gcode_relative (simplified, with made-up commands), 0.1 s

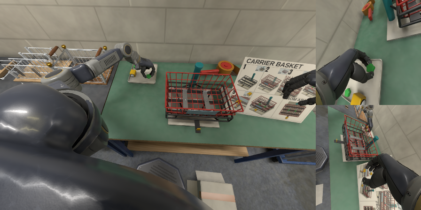R 525 -283 278, 0 0 -100, 26 97 0, 30, tips 15 24 124, 21 70 125, 4 69 125, -13 70 122, -27 72 109. L 576 355 58, 0 0 -100, -83 56 0, 24, tips 15 -28 124, 24 -67 125, 6 -66 125, -10 -41 58, -22 -41 53. Base. Head 28 58. Camera 95 33 617, 47 24 -85, 46 -89 0

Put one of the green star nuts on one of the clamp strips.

T1 G91 G1 X0.0 Y0.0 Z0.0 A0.0 B0.0 C0.0 S30.0
T2 G91 G1 X0.5 Y-15.7 Z18.1 A0.0 B0.0 C-0.2 S9.3
T2 M100 (little) -0.4 -0.9 -1.7
